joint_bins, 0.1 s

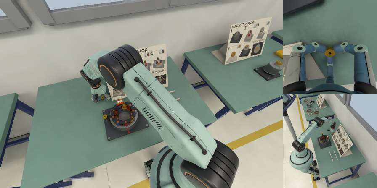R joints -29 56 73 -3 47 -14, 537 298 1, 0 0 -100, 71 70 0, 21, tips 0 -19 132, 16 9 133, -16 9 132. Torso joints 317. Base. Camera 36 187 698, 53 -18 -83, -32 -95 0

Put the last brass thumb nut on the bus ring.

128 127 128 128 128 128 11 128 128 128 128 128 128 128 128 128 128 128 128 128
